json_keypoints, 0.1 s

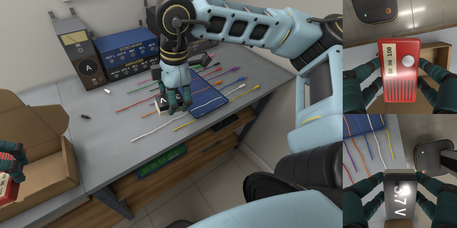R 391 -205 185, 0 0 -100, -98 18 0, 43, tips 19 -30 130, 19 29 131, -19 29 131, -19 -30 131. L 388 195 186, 0 0 -100, 17 99 0, 52, tips 19 33 131, 19 -35 131, -19 -34 131, -19 34 131. Base. Head -30 50. Camera 121 -42 510, 56 -32 -77, -50 -87 0
{"right": {"points": [390.9, -205.6, 305.1, 421.5, -211.0, 185.0, 359.7, -199.9, 185.2], "thumb": [18.6, -29.8, 130.4], "index": [18.6, 29.1, 130.8], "middle": [-18.6, 29.2, 130.8], "ring": [-18.6, -29.7, 130.7]}, "left": {"points": [388.3, 194.8, 306.4, 394.5, 230.5, 186.5, 382.4, 159.5, 186.3], "thumb": [18.6, 33.4, 130.9], "index": [18.6, -34.9, 130.8], "middle": [-18.6, -34.3, 130.7], "ring": [-18.6, 34.0, 130.9]}, "base": [0.0, 0.0, 0.000], "head": [-0.524, 0.871]}

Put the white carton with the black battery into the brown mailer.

{"right": {"points": [390.3, -204.8, 305.8, 413.7, -208.8, 185.8, 366.4, -200.4, 185.9], "thumb": [18.6, -13.6, 126.3], "index": [18.6, 2.1, 121.8], "middle": [-18.6, 2.1, 121.8], "ring": [-18.6, -2.6, 121.7]}, "left": {"points": [387.7, 195.5, 306.9, 392.6, 223.7, 186.9, 383.1, 167.9, 186.8], "thumb": [18.6, 17.9, 128.4], "index": [18.6, -9.2, 124.7], "middle": [-18.6, -10.3, 124.7], "ring": [-18.6, 10.5, 125.7]}, "base": [-5.4, 23.6, -0.002], "head": [-0.522, 0.871]}
